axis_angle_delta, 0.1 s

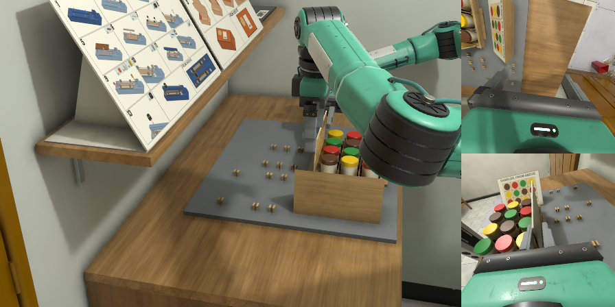R 571 -293 112, 0 94 -34, 100 0 0, 18. L 542 153 280, 0 0 -100, 0 100 0, 110. Base. Camera 425 1141 723, 25 -86 -44, -96 -27 -2

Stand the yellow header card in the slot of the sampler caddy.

right position: -0.1 -0.8 0.9
left position: 0.0 0.0 0.0
base: 0.0 0.0 0.0
